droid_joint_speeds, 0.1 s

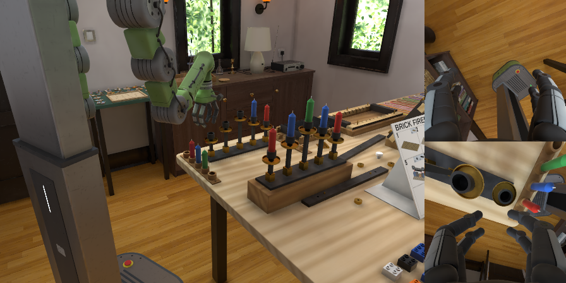R joints -13 19 -8 106 109 161 -56, 483 -107 154, 0 0 -100, -100 4 0, 43, tips 18 -29 146, 18 30 146, -18 29 146, -18 -29 147. L joints 80 -13 3 120 56 -143 111, 128 464 99, 0 0 -100, 70 -71 0, 126, tips 18 74 147, 18 -74 147, -18 -74 147, -18 74 147. Torso joints 788. Base. Camera -508 -865 599, 74 54 -40, 59 -81 -2

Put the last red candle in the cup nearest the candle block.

[-0.26, -1.63, 1.98, -0.36, 0.05, -0.03, 0.05, 0.66, 0.000, 0.000, 0.000, 0.000, 0.000, 0.000, 0.000, 0.000, 0.000, 0.000, 0.000, 0.000, 0.00, 0.00, 0.00, 0.00, 0.00, 0.00, 0.00, 0.00, 0.000, 0.000, 0.000, 0.000, 0.000, 0.000, 0.000, 0.000, 0.000, 0.000, 0.000, 0.000, 0.000, 0.000, 0.000, 0.00]
